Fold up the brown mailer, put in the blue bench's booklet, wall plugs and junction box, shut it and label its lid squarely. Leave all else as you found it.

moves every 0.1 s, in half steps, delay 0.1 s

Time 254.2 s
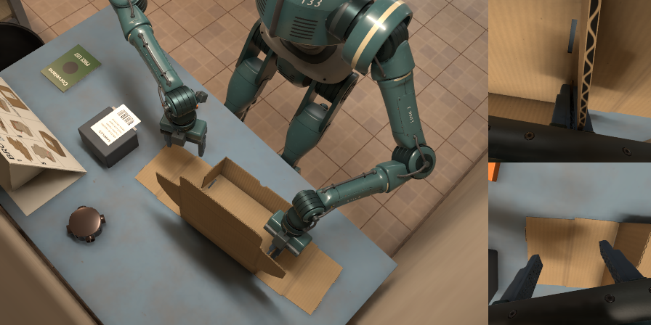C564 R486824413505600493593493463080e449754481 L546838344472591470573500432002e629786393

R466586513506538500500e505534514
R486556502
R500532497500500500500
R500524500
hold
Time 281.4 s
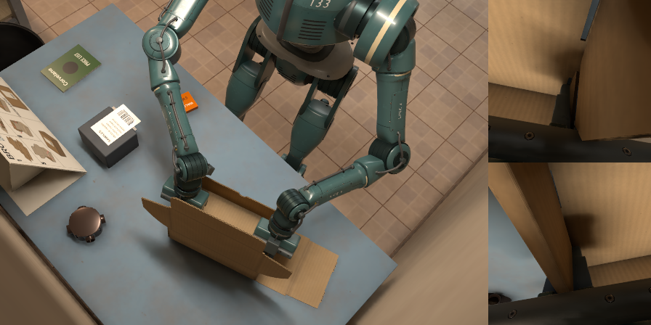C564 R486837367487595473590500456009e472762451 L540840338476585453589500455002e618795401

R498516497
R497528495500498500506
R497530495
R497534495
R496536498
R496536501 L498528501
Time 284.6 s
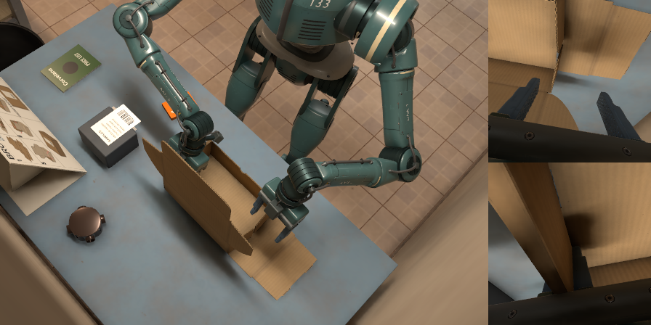C564 R484838399479595478570499429009e453763469 L541806353476595482564502423080e619781387

L560596439521506481500
L552600442520506483500
L543608453518506485500
L532610465516506484500
L518586480509504489500
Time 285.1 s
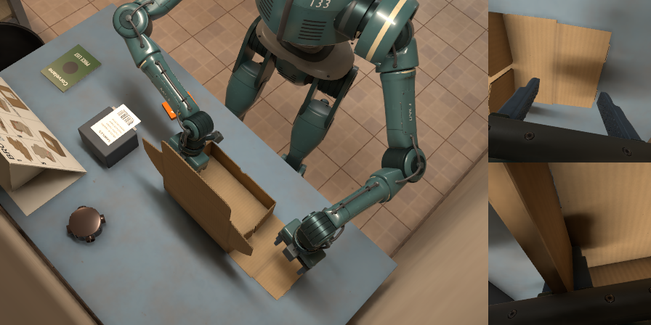C564 R484838399479595478570499429009e453763469 L557827339490600501560507421080e619780386

L504556492
L498536497
L498528497
L498516497
hold
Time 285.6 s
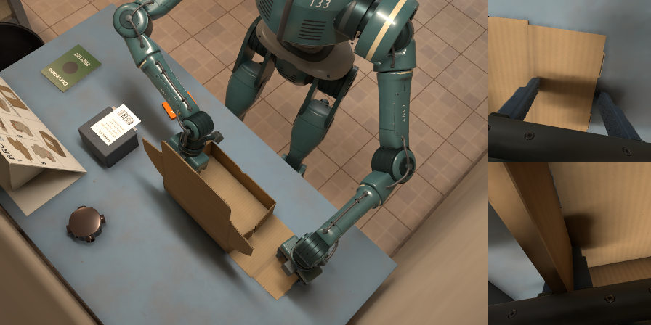C564 R484838399479595478570499429009e453763469 L560842337495600505559507420080e614782387

hold
L491510504
L484512511
L484510511
L486506508
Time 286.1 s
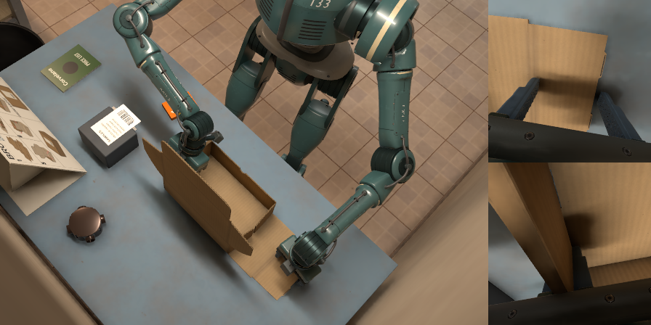C564 R484838399479595478570499429009e453763469 L559842337496600503560505420081e614783387

L491498504502500506500
L491492504498500511500
L491490504495500521500
L491490504491498529500
L490488502489494537500
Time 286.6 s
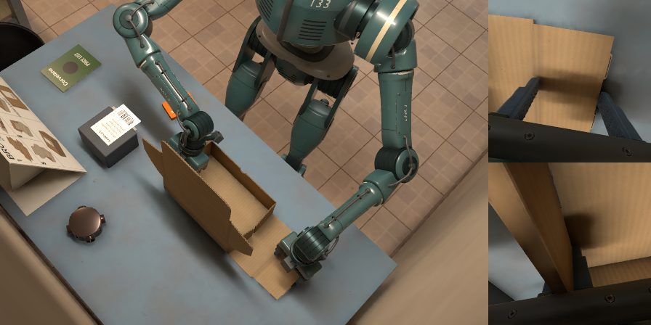C564 R484838399479595478570499429009e453763469 L558840338490599500560506420081e618784389

L488484501493488542500
L487476502501480546500
L484464502511476546500
L482442505523482543500
L479418512528490536500
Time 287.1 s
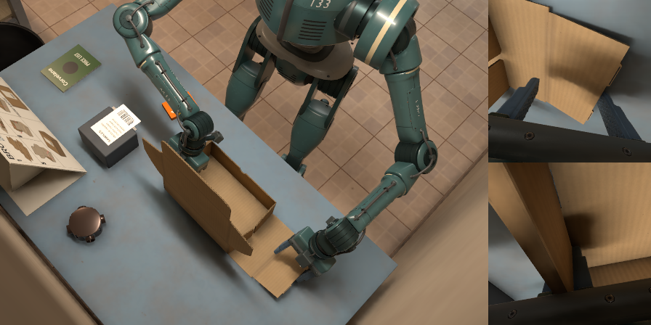C564 R484838399479595478570499429009e453763469 L557834338456589491565525428081e632787397

L469398529515496518500
L456388545501500502500
L439400560
L429422569
L419448579502500499500
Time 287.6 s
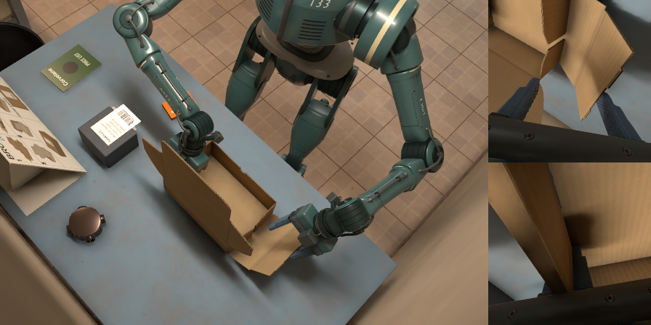C564 R484838399479595478570499429009e453763469 L547808347444583497564540435080e633784394

L414468583
L415490581
L431508565500502500477
L488514496494502492500
L549514424490502482500
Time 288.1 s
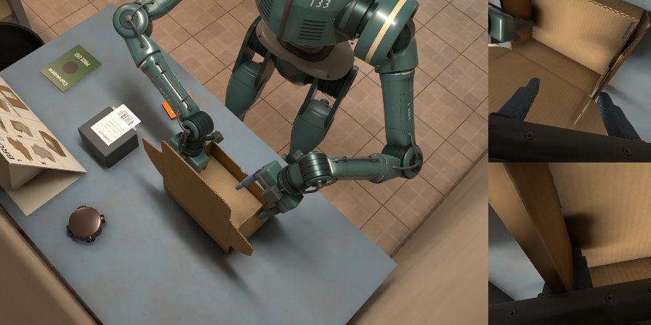C564 R484838399479595478570499429009e453763469 L527801368445583496564540434076e620787393

L584512383487500478500
L587512380484500477500
L585510381483502475500
L584510383484502474500
L584510383486500476500
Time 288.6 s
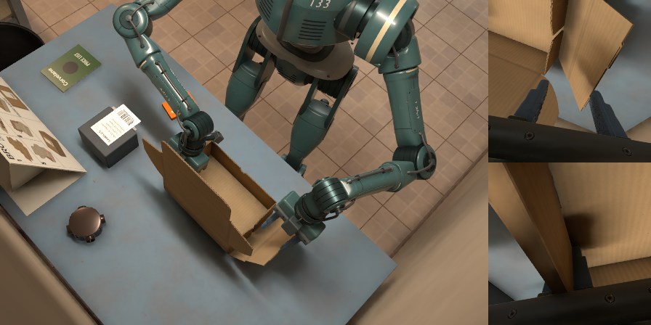C564 R484838399479595478570499429009e453763469 L546803343462591485569518430057e626778387

L579510390485500479500
L550508428490500485500
L516506471495500493500
hold
hold
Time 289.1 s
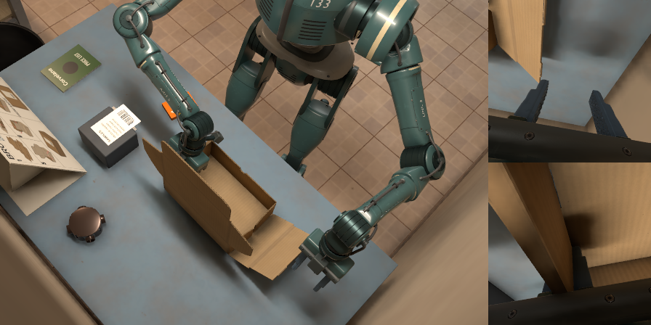C564 R484838399479595478570499429009e453763469 L562804322476594477570500429057e627772384

L499504498
hold
L496534498
L491590501
L468590527506500505500
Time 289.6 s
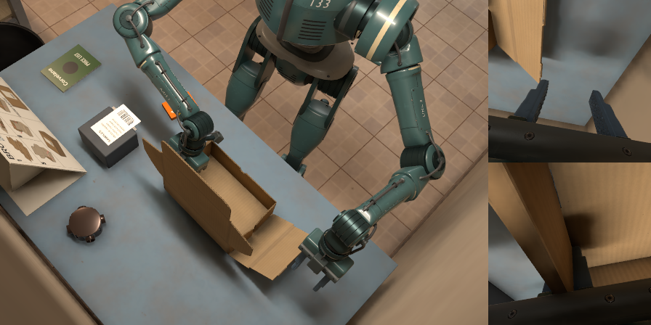C564 R484838399479595478570499429009e453763469 L561806322476594476570500429057e628773384

L432522567515500514500
L398480598527502528500
L384504613540502536500
L400524597548500544500
L419550579552502546500
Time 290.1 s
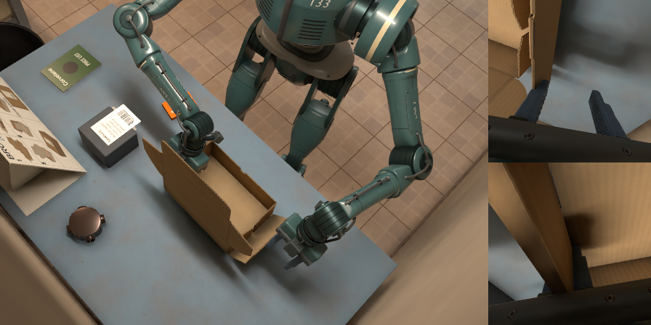C564 R484838399479595478570499428009e453763469 L544813340459591492568525431057e623781388

L441542556539500538500
L455528544518500519500
L459514536498500497500
L459508536485502482500
L467522530473502468500
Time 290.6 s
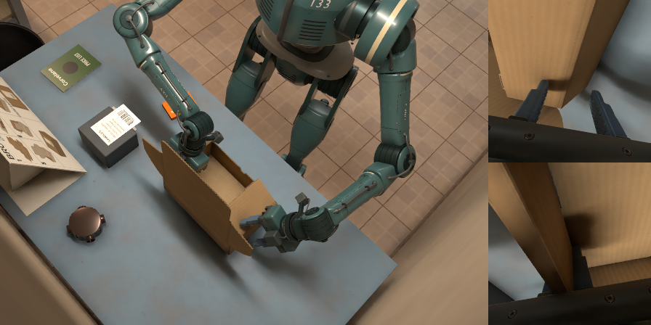C564 R484838399479595478570499428009e453763469 L529821355439578513558556441057e618791395

L480546517463502455500
L491558504461502452473
L496558498465502461500
L501556494473500472500
L504556495483500483500
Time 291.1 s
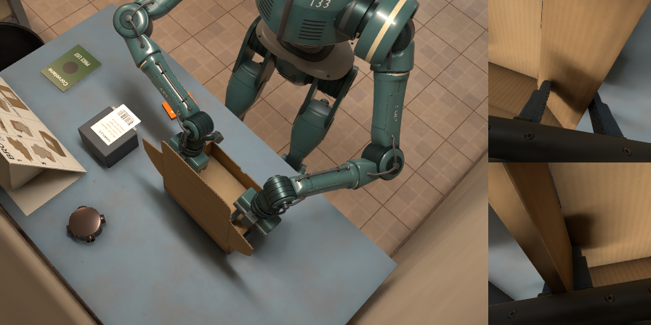C564 R484838399479595478570499428009e453763469 L525829359467594490569517430051e610790393

L503552498492502489500
L503548498
L504530492502500499468
L508514490
L511506488
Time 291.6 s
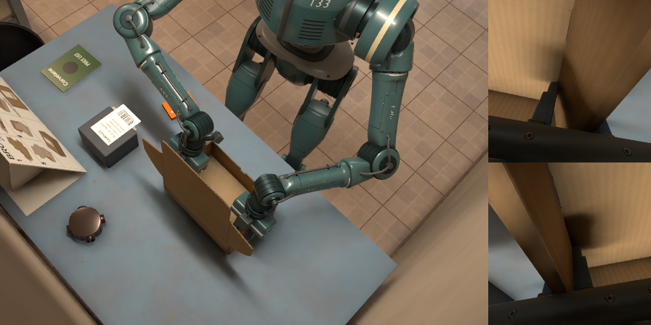C564 R484838399479595478570499428009e453763469 L526838357478595478570500428030e608791395

L511502488
L509502491
L500502497
hold
hold
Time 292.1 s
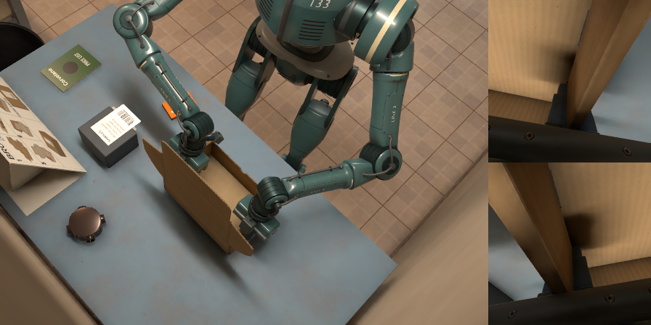C564 R484838399479595478570499428009e453763469 L528838355479595478570499429009e609791394

hold
L500516497
L499528498501500502506
L500534497
L500538497
L502538499504500499500
L502536499504500499530
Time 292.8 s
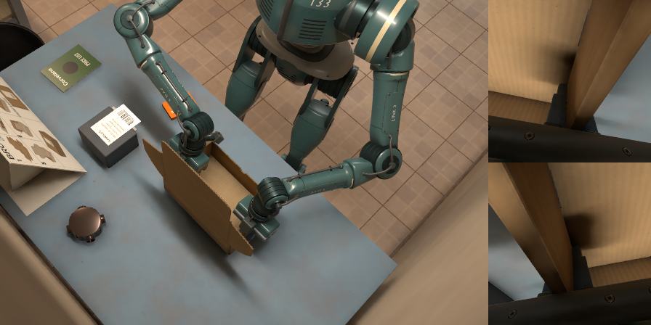C564 R484838399479595478570499428009e453763469 L528839355478595477570499428009e610791394

L502526499
L500508497
L500494497
L500474497
L501426494e508476480
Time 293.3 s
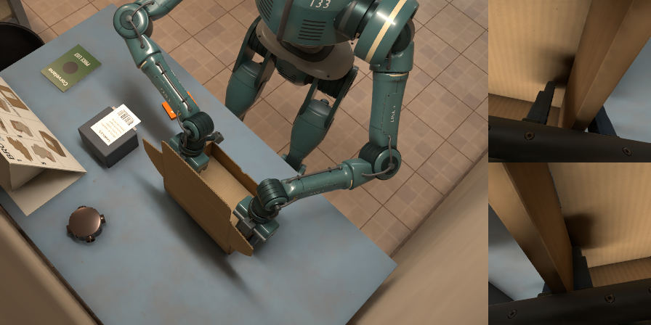C564 R484838399479595478570499428009e453763469 L528839356479595479570500428039e609791394

L502386496500504500500e506462467
L513368498500530500500
L527370500499558498500
L541374503499576498500
L552376505500586497500
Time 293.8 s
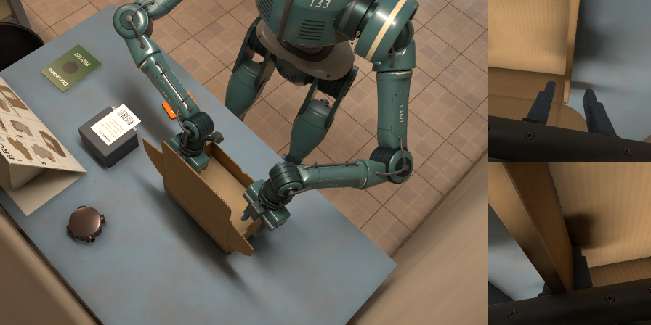C564 R484838399479595478570499428009e453763469 L531811356474595483554499416039e614781386

L559384497500590497500
L555404481500590497500e528428470
L528472449500590497500e502444474
L500546420500588497500
L482586412502584499500
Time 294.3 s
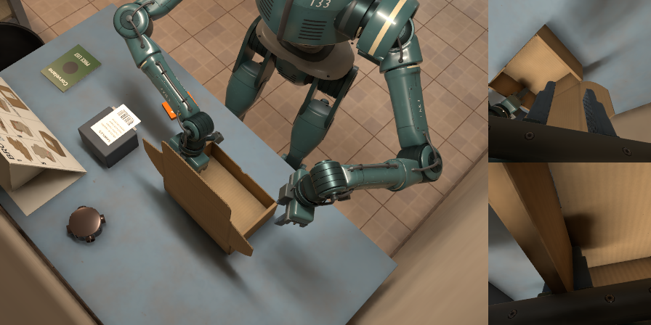C564 R484838399479595478570499428009e453763469 L544786353472596505477499403039e621764378

L479588417500578500500
L466566431499554498500
L450532442499524498500
L440510477501506502500
L440504523506500508500
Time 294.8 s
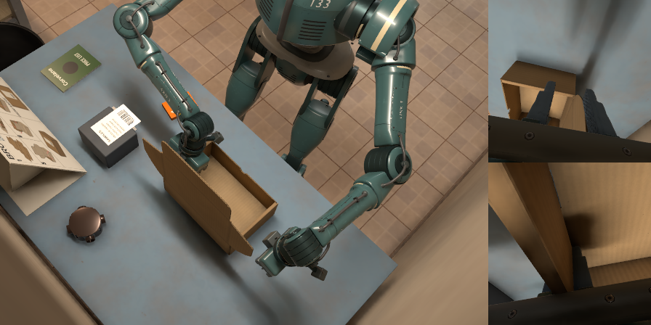C564 R484838399479595478570499428009e453763469 L537803333481596521429501430039e599760375

L465506547507496510500
L502504548503494505500
L519504545503466500500
L516504547504428502500
L502504552505404507500
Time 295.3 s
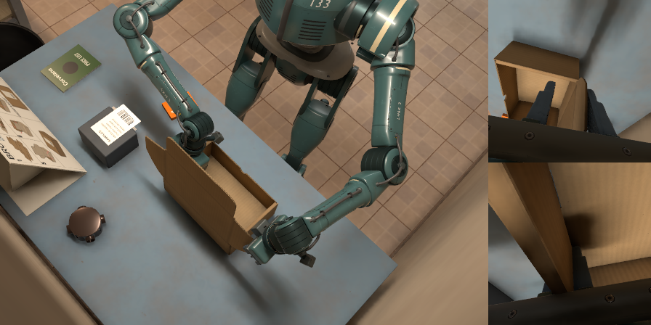C564 R484838399479595478570499428009e453763469 L532803343474594521436500423040e603766377

L491504553505398511500
L480502551506398515500
L471502545502398520500e528550539
L462504544497398527500e504558544
L455510544489402530500e477566548
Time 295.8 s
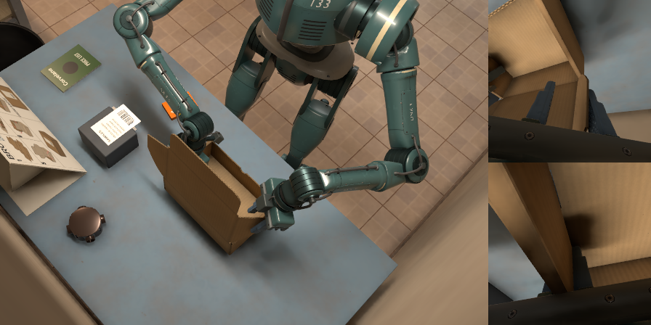C564 R484838399479595478570499429009e453763469 L530803357457590488523498403040e620779386

L450512540486422529500
L443510533484460526500
L437508518484488519500
L432506501489500512500
L431504485495502506500
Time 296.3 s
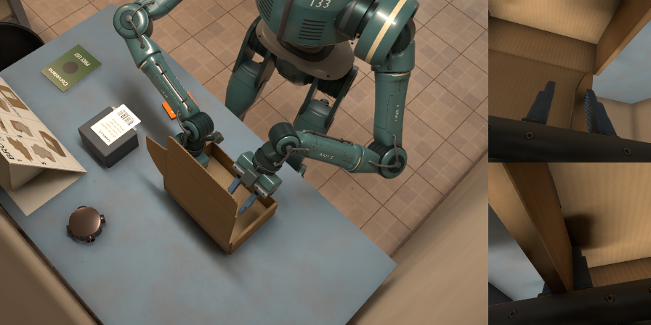C564 R484838399479595478570499429009e453763469 L517805366452574452571500429040e612792396

L438504470
L453504467
L476504480
hold
hold
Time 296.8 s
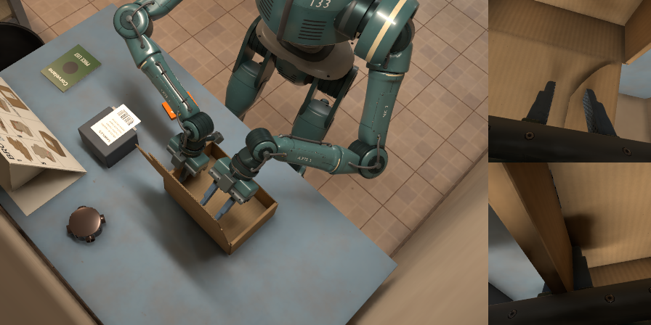C564 R484838399479595478570499428009e453763469 L504805361450571451570500429039e601792396

L513504508
L545504532
L573504551500500500500
L583504559e583508517
L566504549
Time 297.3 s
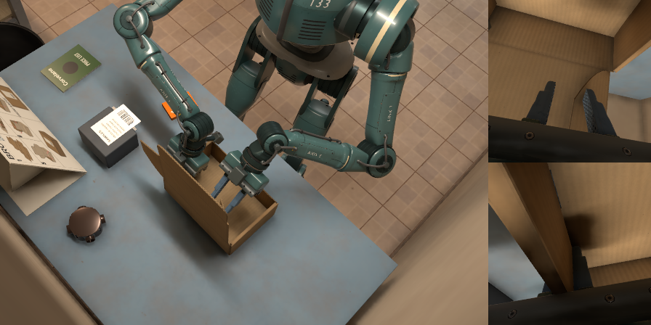C564 R484838399479595478570499428009e453763469 L512805368449571451570500428039e609794398

L533504523
L508504504
hold
hold
hold
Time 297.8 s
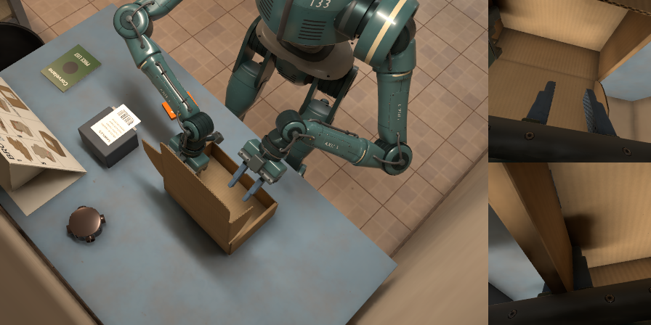C564 R484838399479595478570499428009e453763469 L521805375449571451570500428039e618794400

hold
L498504494
hold
L498504494
hold
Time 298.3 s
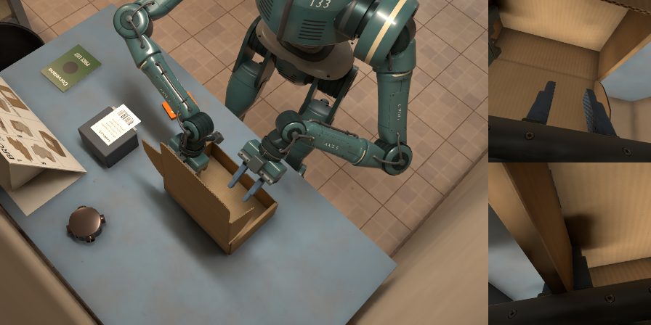C564 R484838399479595478570499428009e453763469 L521805374449571451570500428039e618794400

hold
R497516502501500504531 L532506511500544490540
R496502501 L566510524499586481540
R496490501 L577512512499596481540
R497478500500502503500 L569514491500590483540
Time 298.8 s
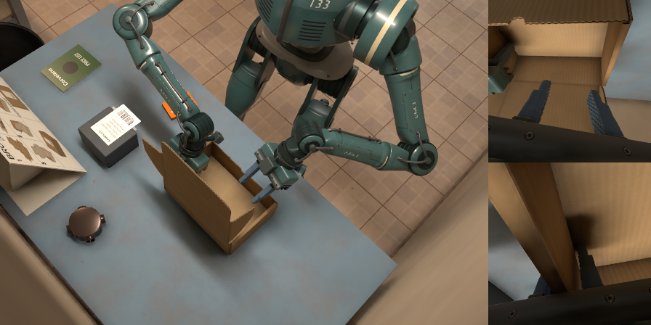C564 R484838399479595479570500429028e453763468 L530807377441576472537495407056e631786396

R497458500500502500500 L563514475500586483539e555408471
R497430502502500499500e481458504 L563514468501582484500
R497410507503498498540e476448507 L559514466501580484500
R484402526504500495540e467446523 L533520457500588483500
R470402551505500494540 L499526447499596481500
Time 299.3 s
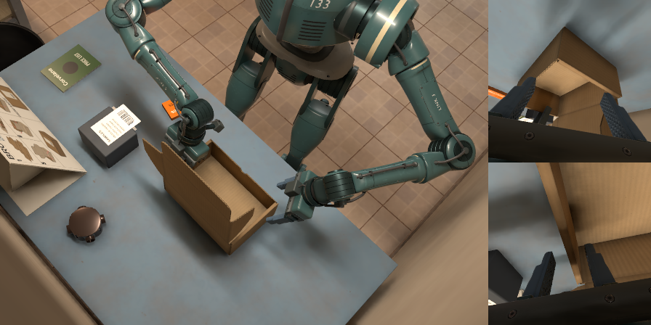C564 R484821400480596480570500429046e449755469 L547811369450585516462496408095e644767389

R456408573508498494540 L464532459499570488500
R449416587508498494540 L441538483499530496500
R443426593505500494540 L454546498498506497500
R437438595505500494532 L480546499
R426468596508498494500e472476620 L496534501
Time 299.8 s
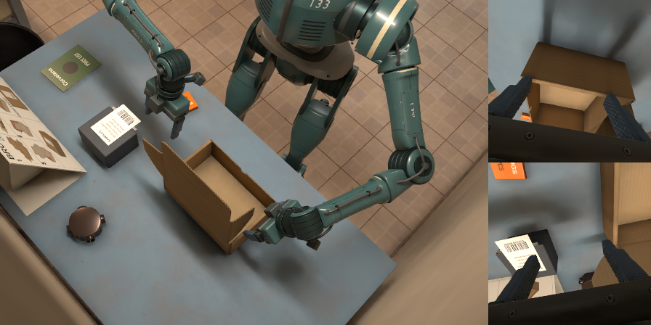C564 R471798421485598484571500429091e437743489 L538820362467588534429500430100e620772382

R416500596508498494500e485486621
R410526590507498493500e495494621
R408538584507500493500
R408542584508500494500
R407540583507498495500
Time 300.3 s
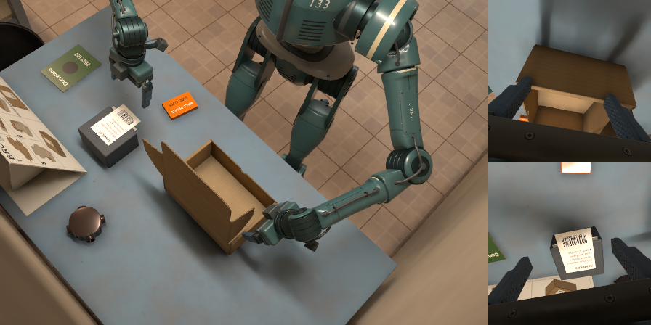C564 R447801445490599490572500430110e433740521 L538822362467588534429500430100e620773382

R407540583505498494500
R408540584505500494500
R409540583507500495500
R408540582507498495500
R408540582507498495500
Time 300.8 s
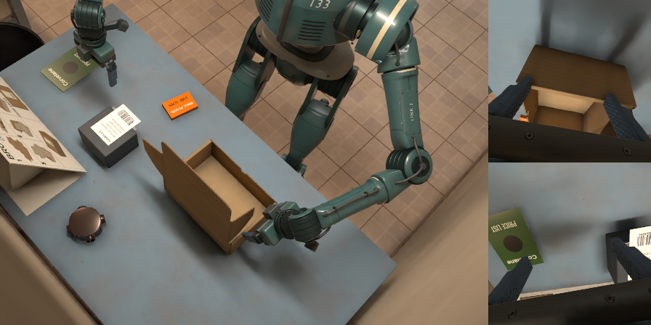C564 R422812467495600495573500431110e438739541 L538822362467588534429500430100e620773382

R407540583507498495500
R411546579505498494500
R420552574505500494500
R447538547
R478516518
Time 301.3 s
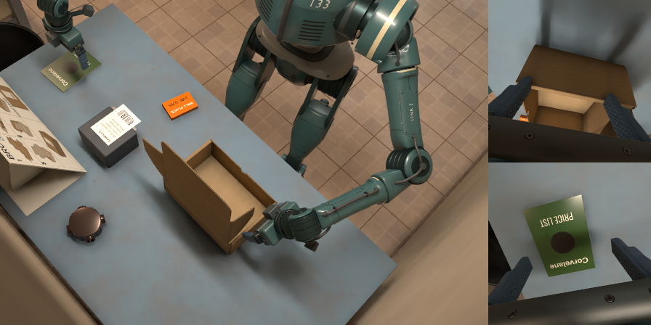C564 R399824488501600500573499432110e440740545 L538822362467588534429500430100e620773382

R497500500
R502500499501498502500
hold
R499502498
R497522495
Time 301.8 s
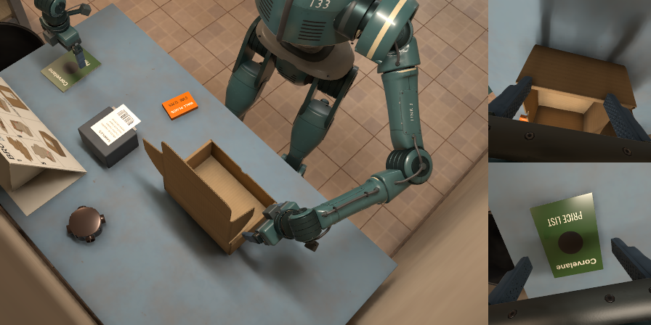C564 R398825489500600500574500433110e440741544 L538822362467588534429500430100e620773382

R491548491e488508472
R490564490e486516463
R491562491
R499556498
R499544498500500500460
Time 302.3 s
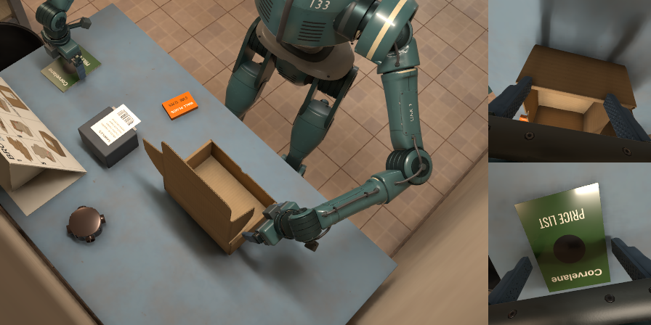C564 R396838487500600501574500433110e437744538 L538822362467588534429500430100e620773382

R499526498500500500460
R500512500500500500460
R498512501501500502490
R498510501501500502490
R498496501501500502490
R498476501
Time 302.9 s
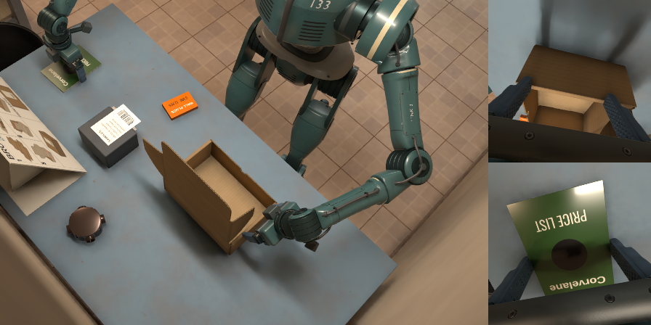C564 R396842487501600500574500433104e437746536 L538822362467588534429500430100e620773382

R499436498
R500402497
R500422497
R499468498
hold
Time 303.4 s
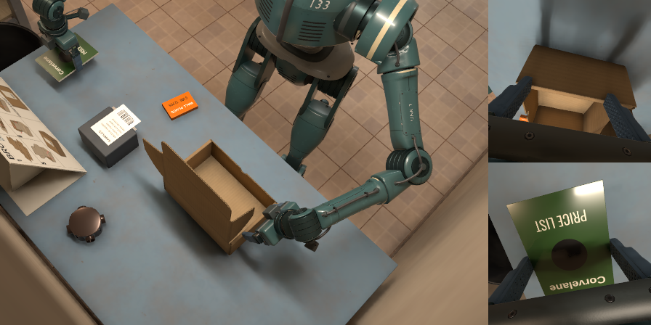C564 R396826487499600500574501433104e439741542 L538822362467588534429500430100e620773382

R500502500
R503498498
R523474484500486500500
R550444463499470498500
R579446445499460498500
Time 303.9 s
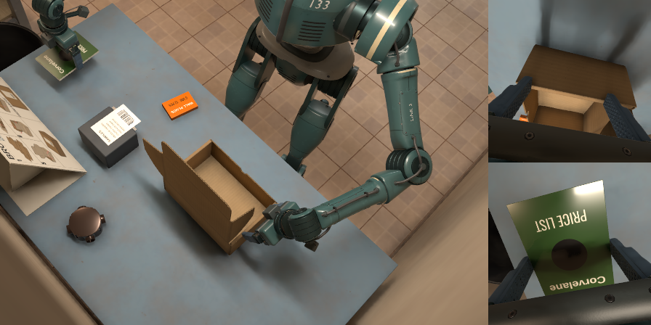C564 R398823486500600500576500436104e439741543 L538822362467588534429500430100e620773382

R598468431502458499500
R608482424502458499500
R607486422499458498500e485500462
R610486423499458498500
R610486423500458500500
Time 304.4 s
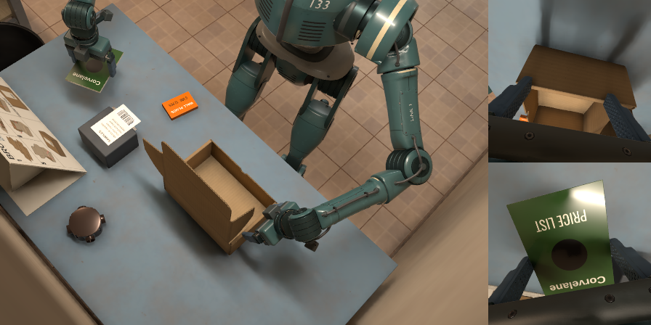C564 R423814469500600500595501468104e438740540 L538822362467588534429500430100e620773382

R610486423502458499500
R606486425500458497500
R608486424499458498500e487508409
R607486422499460498500e492504395
R607486422500460500500e498502389
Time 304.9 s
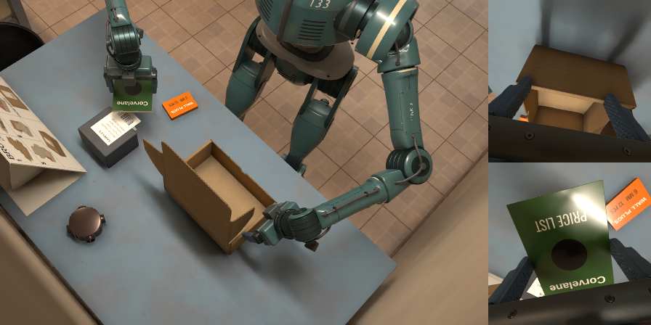C564 R453810449500600500600500507104e434743520 L538822362467588534429500430100e620773382

R606486425500458500500
R607486422499458498500
R607486420499458498500
R602492416499460498500
R594498407500458500500e557502377
